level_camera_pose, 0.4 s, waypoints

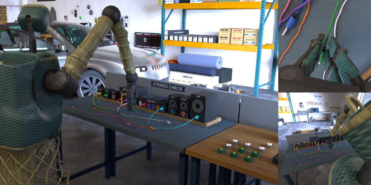R -47 644 2316, 0 100 0, 55 0 84, 11. Camera 711, 0 22 98, 100 -1 0
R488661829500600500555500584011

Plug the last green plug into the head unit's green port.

R485650845500600500513500599000
